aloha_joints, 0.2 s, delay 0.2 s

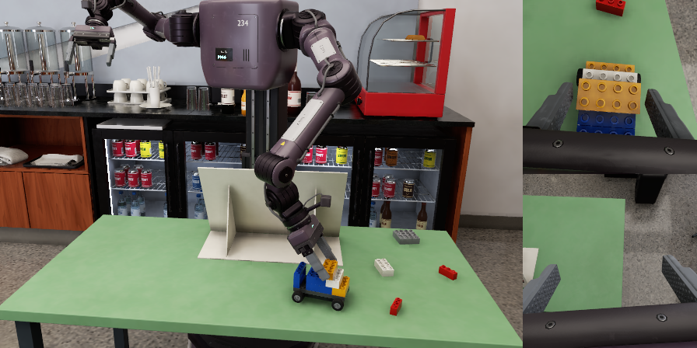R joints 90 128 -61 136 -67 29 -95, 345 -395 545, 60 28 -75, 46 -89 4, 110. L joints 62 37 -108 60 -71 -32 39, 450 430 89, -7 58 -81, 99 11 0, 78. Torso joints 859. Base. Camera 1428 721 633, -86 -42 -29, -44 90 1
[1.086, 0.637, -1.885, 1.048, -1.236, -0.564, 0.683, 0.71, 1.578, 2.233, -1.067, 2.371, -1.161, 0.499, -1.653, 1.00, 0.859, 0.000, 0.000, 0.000]

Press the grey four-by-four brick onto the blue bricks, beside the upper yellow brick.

[1.110, 0.670, -1.875, 1.106, -1.275, -0.574, 0.705, 0.71, 1.579, 2.236, -1.069, 2.373, -1.159, 0.499, -1.654, 1.00, 0.860, 0.000, 0.000, 0.000]
